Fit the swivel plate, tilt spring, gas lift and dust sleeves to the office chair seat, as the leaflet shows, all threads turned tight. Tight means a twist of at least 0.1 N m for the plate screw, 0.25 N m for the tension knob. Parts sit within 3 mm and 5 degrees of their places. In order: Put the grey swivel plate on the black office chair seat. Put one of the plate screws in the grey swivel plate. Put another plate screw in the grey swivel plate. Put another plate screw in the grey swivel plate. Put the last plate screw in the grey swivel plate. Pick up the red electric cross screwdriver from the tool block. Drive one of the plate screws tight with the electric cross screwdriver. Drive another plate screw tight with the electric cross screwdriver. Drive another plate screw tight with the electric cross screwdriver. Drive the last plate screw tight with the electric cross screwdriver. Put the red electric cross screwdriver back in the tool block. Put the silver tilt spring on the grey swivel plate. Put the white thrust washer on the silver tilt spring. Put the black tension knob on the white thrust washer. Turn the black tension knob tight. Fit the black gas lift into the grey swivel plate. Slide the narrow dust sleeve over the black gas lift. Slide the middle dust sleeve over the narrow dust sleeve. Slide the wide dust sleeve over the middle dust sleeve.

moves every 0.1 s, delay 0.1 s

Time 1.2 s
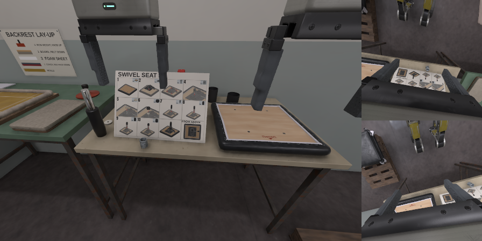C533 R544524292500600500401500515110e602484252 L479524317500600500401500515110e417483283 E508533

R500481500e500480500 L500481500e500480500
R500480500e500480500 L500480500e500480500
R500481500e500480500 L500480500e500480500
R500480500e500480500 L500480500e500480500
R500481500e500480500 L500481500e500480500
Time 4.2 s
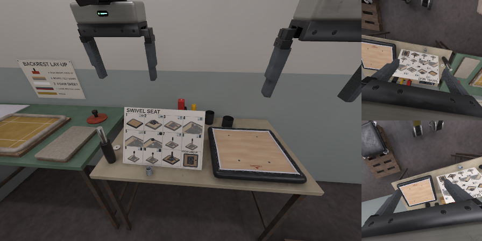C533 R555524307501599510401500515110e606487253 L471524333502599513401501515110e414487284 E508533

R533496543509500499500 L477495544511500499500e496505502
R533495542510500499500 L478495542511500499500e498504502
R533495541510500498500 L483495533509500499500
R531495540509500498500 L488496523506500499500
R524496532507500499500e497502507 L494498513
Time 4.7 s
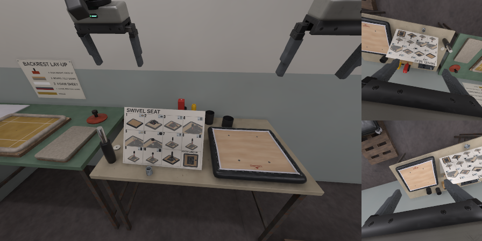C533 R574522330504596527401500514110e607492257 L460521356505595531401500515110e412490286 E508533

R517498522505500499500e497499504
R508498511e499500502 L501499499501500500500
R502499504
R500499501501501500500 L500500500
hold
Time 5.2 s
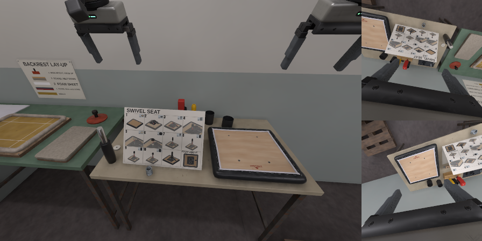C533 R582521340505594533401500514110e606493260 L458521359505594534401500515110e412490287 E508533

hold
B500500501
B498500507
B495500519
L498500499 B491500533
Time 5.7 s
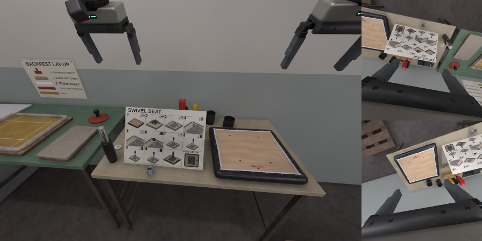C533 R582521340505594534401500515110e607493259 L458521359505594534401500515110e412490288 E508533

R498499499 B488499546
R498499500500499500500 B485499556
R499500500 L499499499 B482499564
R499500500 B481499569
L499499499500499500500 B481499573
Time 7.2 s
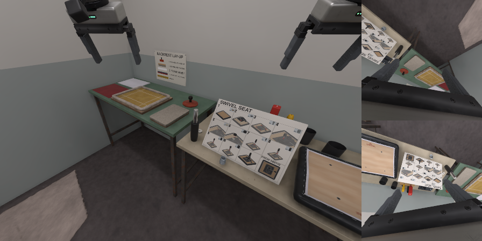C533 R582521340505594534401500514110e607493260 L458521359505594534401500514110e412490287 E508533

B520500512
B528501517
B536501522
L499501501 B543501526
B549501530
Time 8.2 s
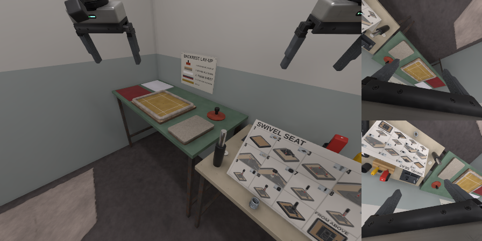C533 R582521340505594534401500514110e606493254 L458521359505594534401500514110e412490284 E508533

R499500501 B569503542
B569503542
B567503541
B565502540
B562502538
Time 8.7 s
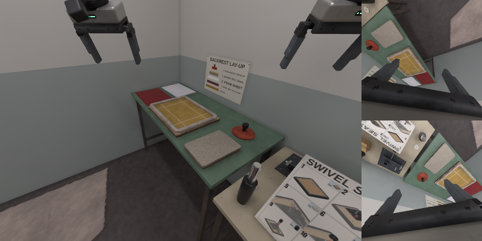C533 R581521341505594534401500514110e606493254 L458521359505594534401500514110e412490284 E508533

B557502535
B552502532
B546501528
B539501524
B532500520
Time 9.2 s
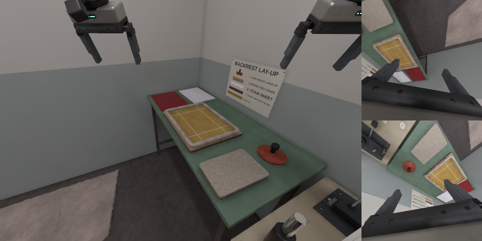C533 R581521340505594534401500514110e606493256 L458521359505594534401500514110e412490285 E508533

R500499498 B524500515
R501499498 L501499499500501500500 B516500510
B508500504
hold
hold
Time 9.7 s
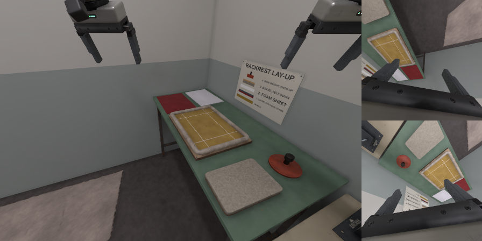C533 R582521340505594534401500514110e606493259 L458521359505594534401500515110e412490287 E508533

R500500499
hold
hold
hold
hold
R500503500e500503500 L500503500e500503500
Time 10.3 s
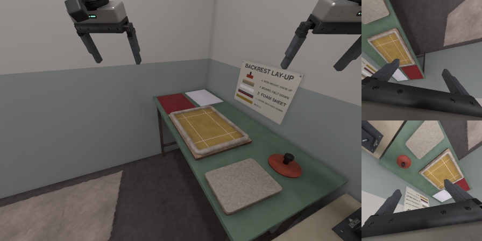C533 R582521340505594534401500514110e607493259 L458521359505594534401500515110e412490287 E508533

R500510500e500510500 L500510500e500510500
R500518500e500518500 L500518500e500518500
R500524500e501522500 L500524500e499522500
R500527500e502523500 L500527500e498523500
R500523500e501522500 L500523500e499522500
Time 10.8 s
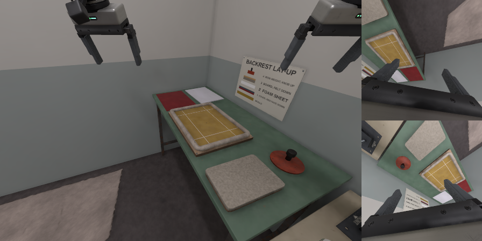C533 R582522340505594534401500514110e607492259 L458522359505594534401500515110e411490287 E508533

R500521500e500521500 L500521500e500521500
R500518500e499520500 L500518500e501520500
R500512500e497516501 L500512500e502516500
hold
hold
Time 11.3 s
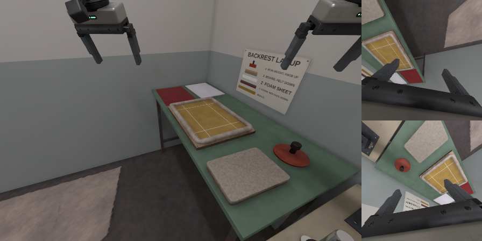C533 R582521340505594534401500514110e607493259 L458521359505594534401500515110e411490287 E508533

hold
hold
hold
E496500
E478500
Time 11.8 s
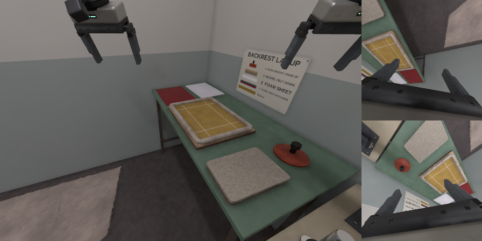C533 R582521340505594534401500514110e607493259 L458521359505594534401500515110e412490287 E508533

E450500
E417500
E387500
E365500
E353500
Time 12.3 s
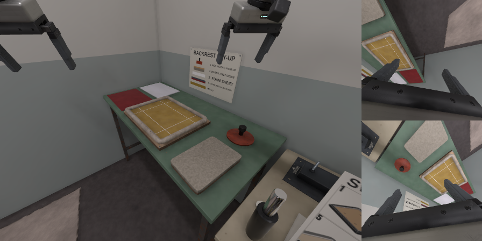C533 R534521362492594533403500477110e588493296 L413521333492594533403500477110e396490249 E486533

E352500
E362500
E382500
E412500
E447500
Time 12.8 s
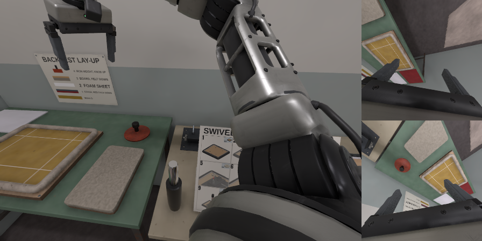C533 R435521348472594519445500417110e519493336 L365521245472594519444500417110e410491172 E444533

hold
hold
hold
hold
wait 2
R511513510497510500500 L513508512505493493500
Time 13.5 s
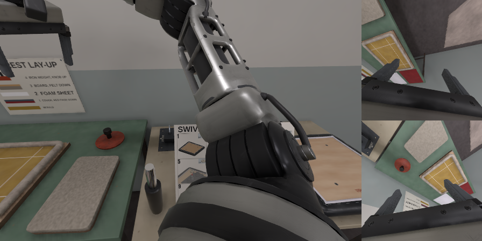C533 R420521339469594515456500410110e504493338 L364521227469594515456500410110e419490160 E436533

R524526521494521500500 L527516526510485486500
R532534529492528501500 L535520534512482483500
R535537531491531501500 L537520535513481482500e497503504
R536538531490532500500 L537520534513480482500e497503502
R536538531490533500500 L537520535514480481500e496505501
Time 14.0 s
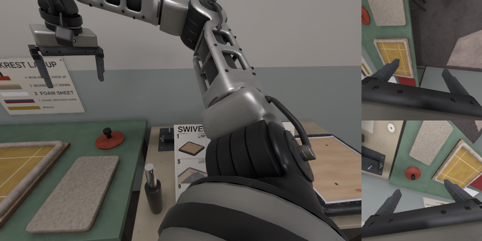C533 R432535350474595515425490434110e516501345 L378529240487596526482523404110e417492162 E436533

R536539532490533500500 L537521536514481481500
R536539531490532500500 L537520536513481481500
R536539531491532500500 L537519536511481479500
R537539531491533500500 L537519535509482477500e494505511
R536539531492533499500 L537520535506484476500
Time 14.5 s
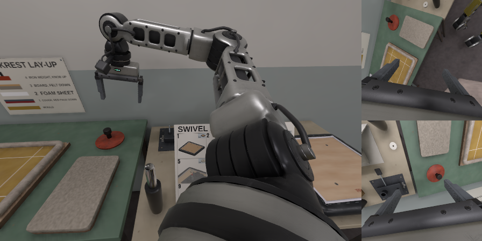C533 R452556367482598511402482493110e533515351 L399540259508588546530542415110e414495164 E436533

R536539532494533498500 L538519535505485475500
R536539532495533498500 L537519535504485474500
R537538532496533498500 L536519535504485473500
R537538532496533498500 L537519535505485473500e491514521
R536539531496534498500 L535517533505486475500
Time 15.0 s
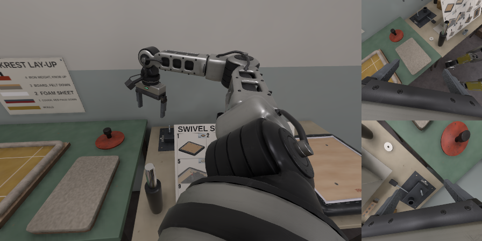C533 R473578384490599508418487555110e544528351 L419550278531574559570524433110e409500174 E436533

R536539531496534498500 L528514527503488480500
R536538531496533497500 L520510521502491485500
R535537530496532497500 L511506511502495492500
R532534528497530498500e491507503 L503502503e499502501
R525526522498524499500
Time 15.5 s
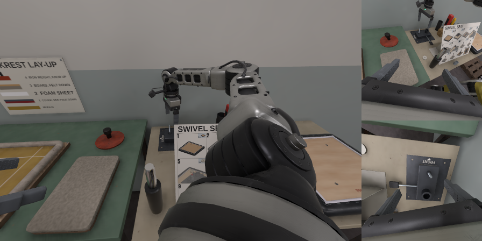C533 R493599401498600502468497595110e545532351 L433557291541559570586500449110e406506183 E436533

R517518515498516499500
R508508508500507499500
L500500500
R500500500500500500500
hold
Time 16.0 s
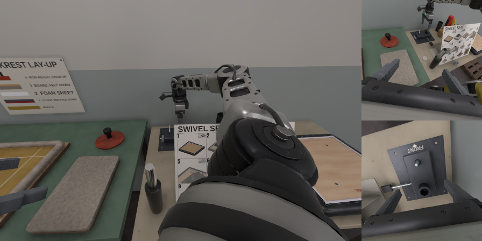C533 R501608409500600500493500600110e542534352 L433557291541558570586500449110e406506183 E436533

hold
R500514500
R500528500
R500535500 L500500501500500499500
R499534500 L500500500
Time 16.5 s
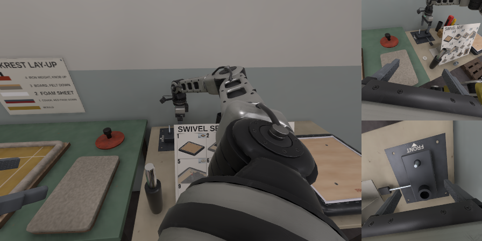C533 R501614409500600500493500600110e539535352 L433557291541558570586500449110e406506183 E436533

R500530500
R500526500
R500519500
R500513500
R500507500
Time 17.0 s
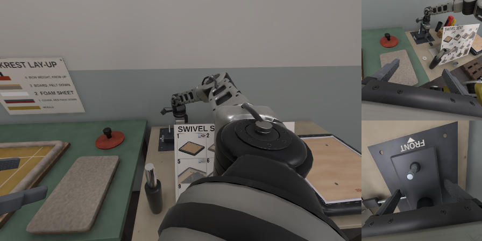C533 R501629408500600500493500600110e532540353 L433557291541558570586500449110e406507183 E436533

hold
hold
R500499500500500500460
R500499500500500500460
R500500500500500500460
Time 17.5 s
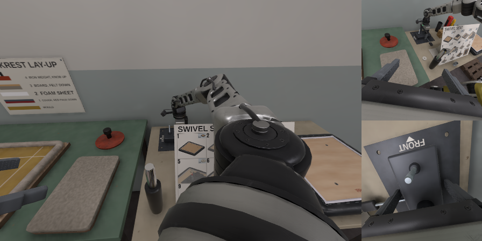C533 R501631409500600500493500600108e531541353 L433557291542558570586500449110e406507183 E436533

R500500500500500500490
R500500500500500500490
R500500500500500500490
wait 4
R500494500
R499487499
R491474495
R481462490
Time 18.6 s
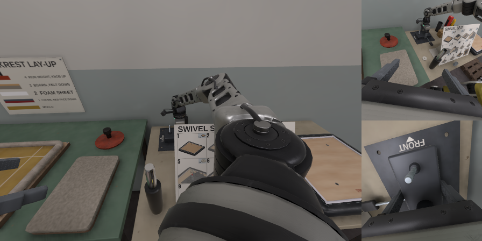C533 R501630408501600500493501600088e533540352 L433557291542558570586499449110e406507182 E436533

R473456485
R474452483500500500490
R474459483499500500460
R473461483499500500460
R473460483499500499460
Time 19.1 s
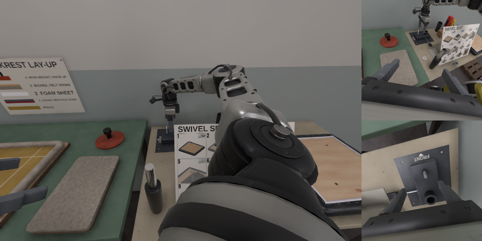C533 R488607401500600500493500600074e539533352 L433557291542558570586500449110e406507183 E436533

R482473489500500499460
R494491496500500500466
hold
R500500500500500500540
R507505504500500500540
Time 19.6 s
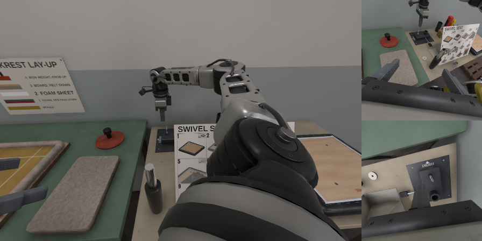C533 R481596396500600500493500600000e537531352 L433557291542558570586500449110e406507183 E436533

R518512511500500500540
R527518517500500500540
R531521519500500500540
R528519517500500500537
R522515513
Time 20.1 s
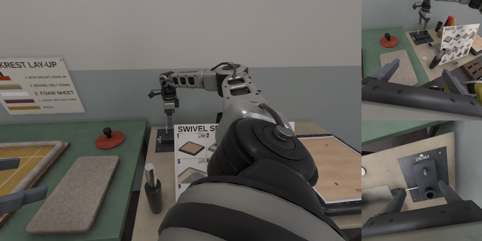C533 R491603403500600500493500600083e540533352 L433557291542558570586500449110e406507183 E436533

R514509508
R506503503500500500500
hold
hold
hold
R499502500
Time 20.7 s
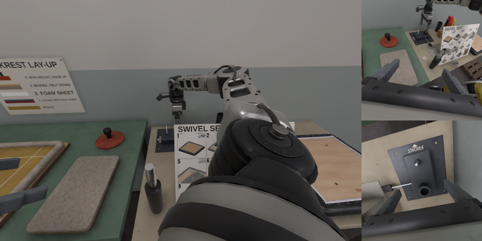C533 R498607406500600500493500600110e541535352 L433557291542558570586500449110e406507183 E436533

R499514500
R500528500
R501535501
R500534500
R500530500
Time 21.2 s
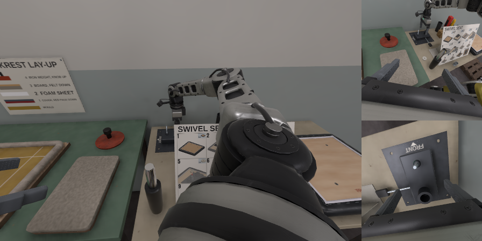C533 R497618407500600500493500600110e538537353 L433557291541558570586500449110e406507183 E436533

R500526500
R499520500
R499513500
R500507500
hold
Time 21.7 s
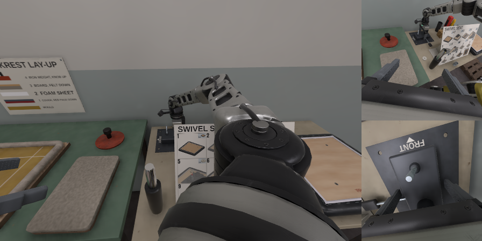C533 R497630406500600500493500600110e532541353 L433557291541558570586500449110e406507183 E436533

hold
R500499500500500500460
R500499500500500500460
R500500500500500500460
R500500500500500500490
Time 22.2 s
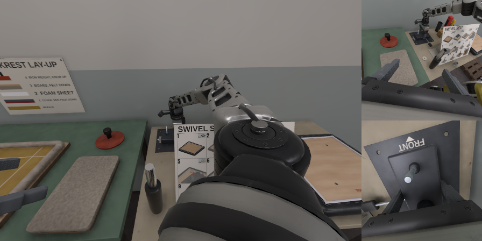C533 R497631406500600500493500600088e532541353 L433557291542558570586500449110e406507183 E436533

R500500500500500500490
R500500500500500500490
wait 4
R500494500
R498487499
R491474495
R482462490e509483500
R476455487
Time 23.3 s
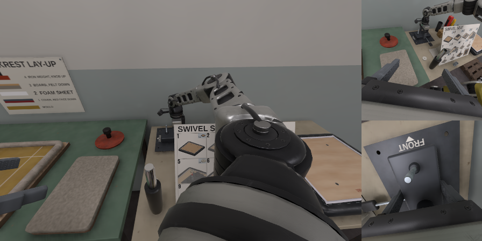C533 R496627405501600500493500600088e534539352 L433557291542558570586499449110e406507182 E436533

R474448485
R473447484
R473449484
R473452483
R473451483
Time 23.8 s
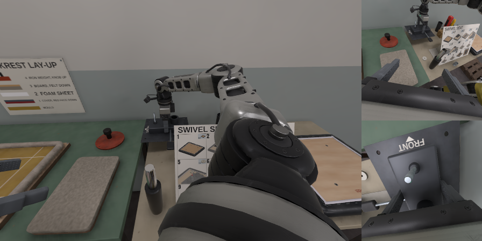C533 R483604398501600500494500600088e537533352 L433558291542558570586499449110e406507183 E436533

R473451483
R473451484e486485500
R473452483e485483499
R474451483e482482499
R474451483e480481498
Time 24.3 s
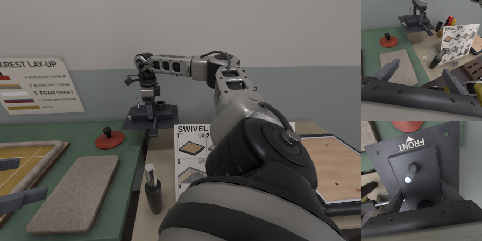C533 R469580389501600500494500600088e531526352 L433557291542558570586499449110e406507183 E436533

R474451484e477481497
R474452483e476480495
R474452483e475479493
R476454484e475479491
R479458486e477481490
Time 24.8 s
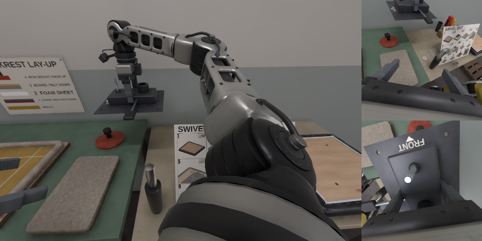C533 R454556380500600500493500600088e519516351 L433557291542558570586499449110e406507183 E436533

R484467489e481486491
R489476492e486489493
R495486496e494494495
R499492498e499497497
Re499500499
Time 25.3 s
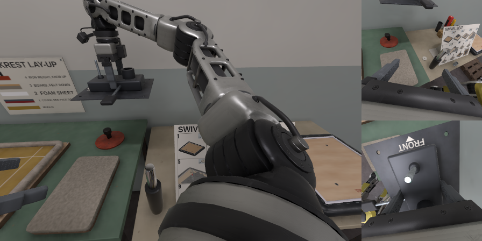C533 R446543376500600500493500600088e510509347 L433557291542558570586500449110e406507183 E436533

hold
hold
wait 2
R501494498
R501493497
hold
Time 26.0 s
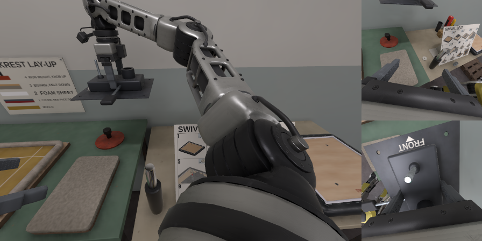C533 R447543375500600500493500600088e509509347 L433557291542558570586499449110e406507183 E436533

hold
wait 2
B495500497
B487500491
B478500485
B469501479
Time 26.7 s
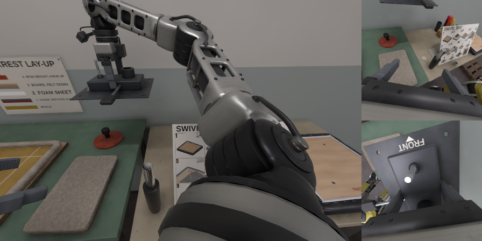C533 R447543375500600500493500600088e510509347 L433558291542558570586499449110e407507183 E436533

R503494499 L502499499 B461501474
B454501469
B448502465
B442502461
B438502458
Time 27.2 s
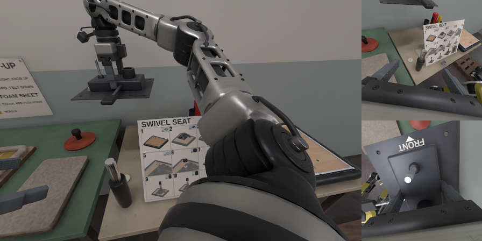C533 R447543375500600500493500600088e510509347 L433557291542558570586499449110e406507183 E436533

R502493498 B435503456
B432503454
B431503454
B432503454
B434503455
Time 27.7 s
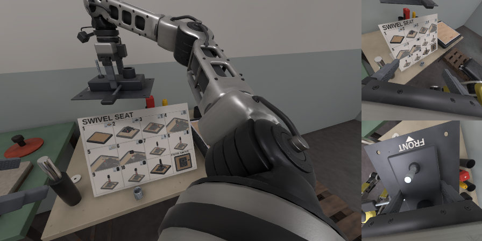C533 R447543376500600500493500600088e510509347 L433557291542558570586499449110e406507183 E436533

B437503457
B441502460
B445502463
B451501467
B458501472
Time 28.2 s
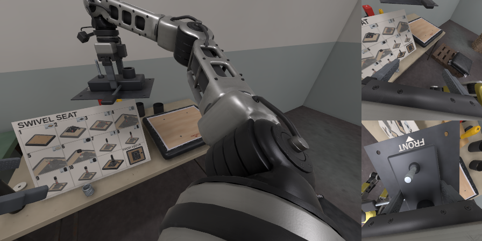C533 R447542376500600500493500600088e510509347 L433557291541558570586500449110e406507183 E436533

R499495498 B466501477
R498495498 B475501482
L499500498 B484500488
R498495499 B492500495
B501500497
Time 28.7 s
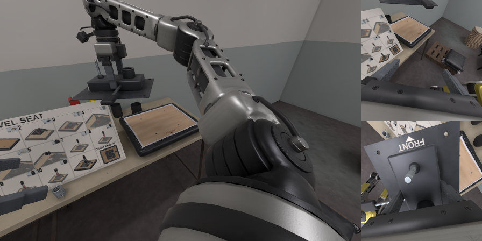C533 R447542375500600500493500600088e509509347 L433557291541558570586500449110e406507183 E436533

B510500493
B519499487
B528499481
B537499476
R500495499 L500500500 B544499470
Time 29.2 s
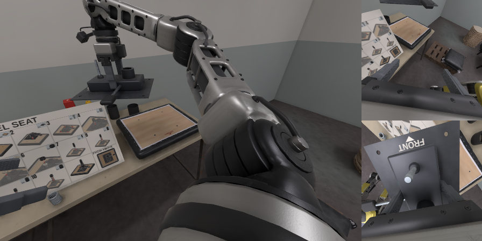C533 R446542375500600500493500600088e509509347 L433557291541558570586500449110e406507183 E436533

B550499466
R502495500 B556498462
B561497459
B564497456
B567497455
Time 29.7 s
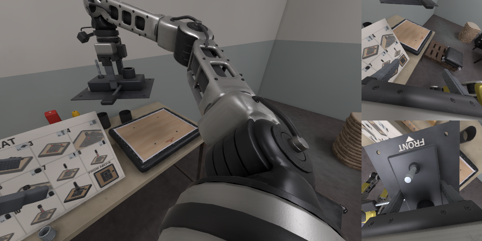C533 R447542376500600500493500600088e510509348 L433557291542558570586500449110e406507183 E436533

B568497454
B568497454
B566498455
B564498456
B561498459
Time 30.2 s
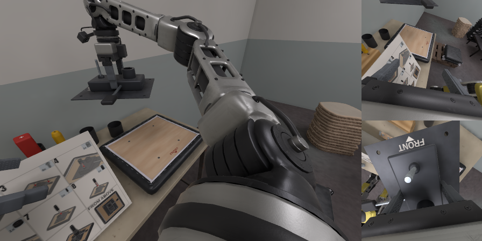C533 R447543376500600500493500600088e510509347 L433557291542558570586499449110e406507183 E436533

B556498462
B550498466
B543498471
R501493498 B535499476
B527500481
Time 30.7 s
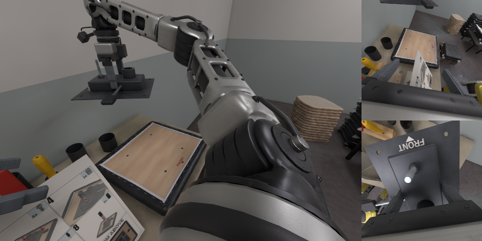C533 R447543376500600500493500600088e510509347 L433557291542558570586499449110e407507183 E436533

R501493497 B519500487
B510500494
R501494497 L501499498
hold
hold
